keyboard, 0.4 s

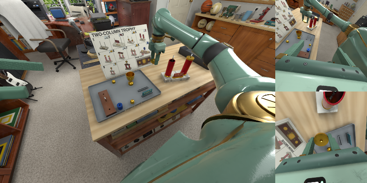R 108 317 538, -1 100 1, 33 1 -94, 45. L -233 128 153, 85 36 39, 47 -15 -87, 110. Camera 456, 0 76 65, 100 0 0

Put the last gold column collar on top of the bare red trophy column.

R> d62 r60 s11 e3 x10
